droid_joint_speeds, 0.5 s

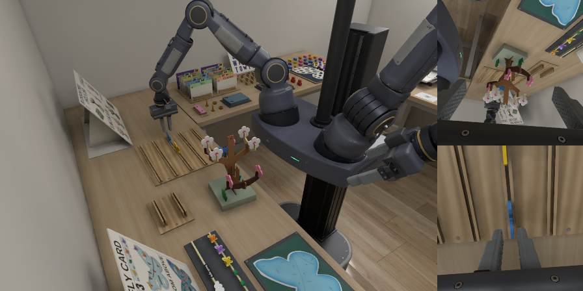R joints 25 39 -20 93 -5 37 60, 407 -485 65, 0 0 -100, 100 -9 0, 18. L joints -8 -6 -52 112 18 80 -125, 282 327 314, 18 -66 -73, 97 26 0, 110. Torso joints 579. Base. Camera 816 547 731, -45 -68 -58, -82 57 -4

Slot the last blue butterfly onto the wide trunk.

[-0.01, 0.00, 0.00, 0.01, 0.00, -0.01, 0.01, 0.84, 0.00, 0.00, 0.00, 0.00, 0.00, 0.00, 0.00, 0.00, 0.000, 0.000, 0.000, 0.000]
